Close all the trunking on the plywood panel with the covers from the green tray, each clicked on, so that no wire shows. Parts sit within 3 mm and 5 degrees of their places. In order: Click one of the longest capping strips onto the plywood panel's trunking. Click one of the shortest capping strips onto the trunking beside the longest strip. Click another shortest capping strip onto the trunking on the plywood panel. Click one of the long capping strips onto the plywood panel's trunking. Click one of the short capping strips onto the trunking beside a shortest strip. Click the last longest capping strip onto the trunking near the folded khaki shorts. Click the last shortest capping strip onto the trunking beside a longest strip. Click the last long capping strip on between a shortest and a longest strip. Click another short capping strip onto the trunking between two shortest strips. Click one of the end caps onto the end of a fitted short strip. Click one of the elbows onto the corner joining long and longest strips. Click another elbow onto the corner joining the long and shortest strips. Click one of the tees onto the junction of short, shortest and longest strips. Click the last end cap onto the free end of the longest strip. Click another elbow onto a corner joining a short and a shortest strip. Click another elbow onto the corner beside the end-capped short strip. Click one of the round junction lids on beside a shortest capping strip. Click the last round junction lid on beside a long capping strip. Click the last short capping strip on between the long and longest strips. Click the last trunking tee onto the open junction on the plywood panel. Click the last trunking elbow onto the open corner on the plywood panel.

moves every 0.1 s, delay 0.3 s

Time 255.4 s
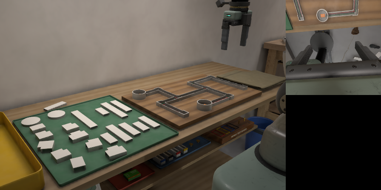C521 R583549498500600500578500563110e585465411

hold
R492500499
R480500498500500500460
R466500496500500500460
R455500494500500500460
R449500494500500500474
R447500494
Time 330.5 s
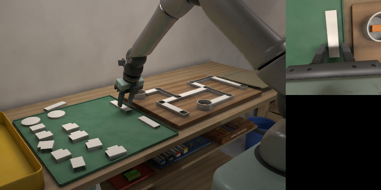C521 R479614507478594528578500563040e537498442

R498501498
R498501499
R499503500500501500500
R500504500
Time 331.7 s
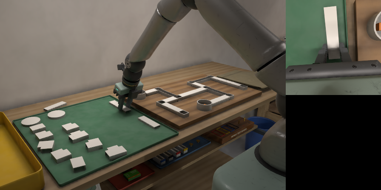C521 R478616507478593528578500562029e535499442

R501488500
R503476502500501500500
R514469512500507500500
R526470522500513500500
R534476528500516500500
R537486530500518500500
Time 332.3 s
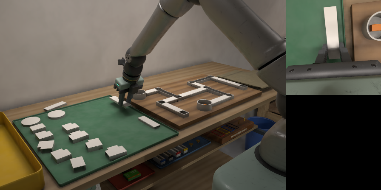C521 R480608509479593529581500559029e538495439

R538493531500519500500
R538497531500519499500
R538499531500518499500
R538500531500518500500
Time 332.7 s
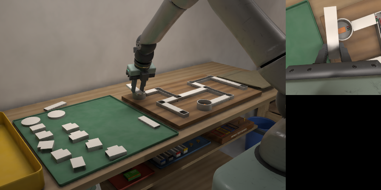C521 R496600522487593533594500535029e542492440

R538499531501518500500
R538500531501518500500
R538500531500519500500
R538500531500519500500
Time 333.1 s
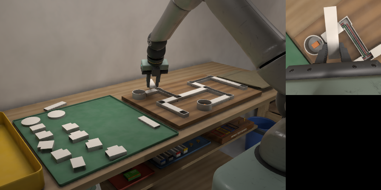C521 R513600536497594535600500508029e542496445

R538500531501518500500
R538500531500518500500
R538500531500518500500
R537500531500518499500
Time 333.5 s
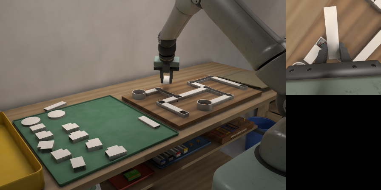C521 R529600549507593535598500480029e544501452

R538500531500519500500
R538501531501518500500
R539501531501518500500
R537502531500518500500
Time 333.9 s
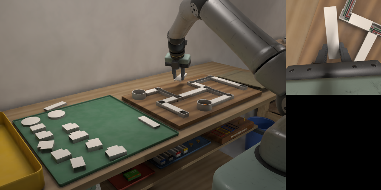C521 R546600563517594531588500453029e547511462

R537503530500518500500
R533505527501516500500
R524507520501511500500
R515509513500507500500
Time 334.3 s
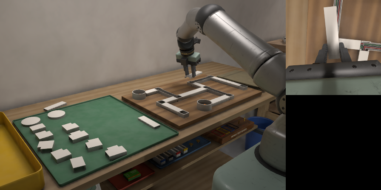C521 R563601577525594525572500430029e555526474

R507506506
hold
hold
hold
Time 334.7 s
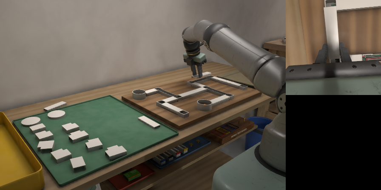C521 R570604583528594522563500422029e562538480

R499506500
R498511500501501500500
R498512500
R499510500
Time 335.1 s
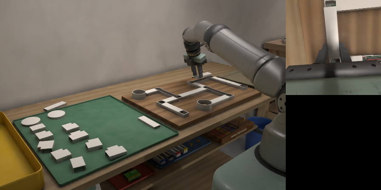C521 R570605583528593522563500422029e562538480

R500512500
R500516500
R500518500
R500524500499500501500
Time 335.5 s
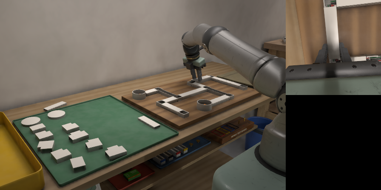C521 R570610583528593523562501422029e561540480

R500525500
hold
hold
R500512500
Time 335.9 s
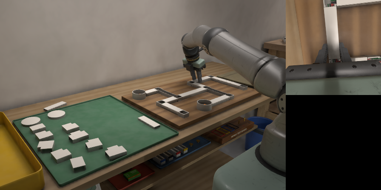C521 R570610583528593524562501422029e561541481

R500501500
R499498500
hold
hold
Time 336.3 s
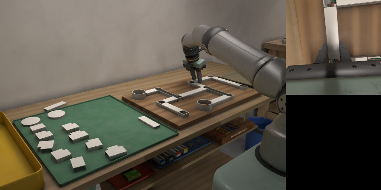C521 R570610583528593524563501422029e561540480

R500500500500500500500
hold
hold
hold
R500500500500500500511
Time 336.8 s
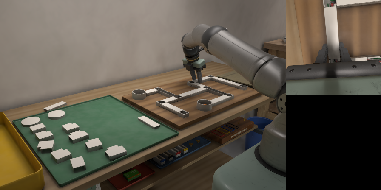C521 R570610583528593524563501422029e561540480

hold
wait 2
R499496499
R497484496499498501500
R492476489498495502500
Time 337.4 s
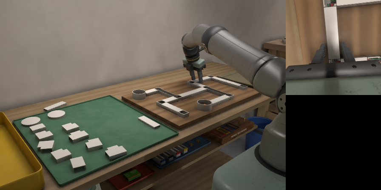C521 R570610583528593524563501422040e561539480

R484480475498490502500
R476488463497484502500
R473492457496482503500
R473496457496482503500
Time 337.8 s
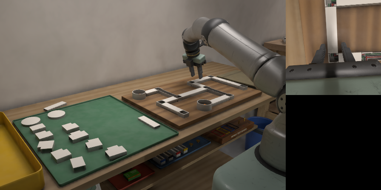C521 R566603577524594524569501427040e557527475

R473499457496482502500
R473500456496482502500
R474500457496482502500
R473500457495482502500
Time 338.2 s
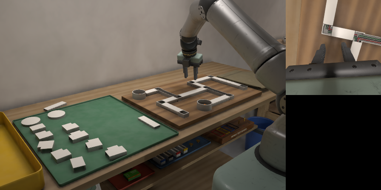C521 R554600558514596524586501449040e552507462

R472500457495482501500
R474500457495482501500
R474500457495482501500
R473500458496482500500
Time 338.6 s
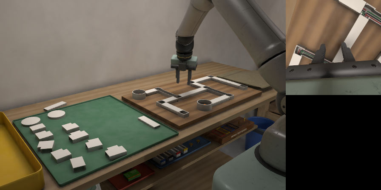C521 R542600539505598521597501475040e553495452

R473500457496482500500
R473500457495482500500
R474500458495482499500
R473501457495482499500
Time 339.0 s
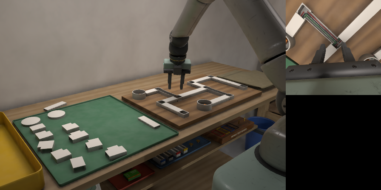C521 R531600520499599516600500503040e554487443

R473501457495482499500
R473501458496482499500
R473503458496482498500
R473506458496482498500
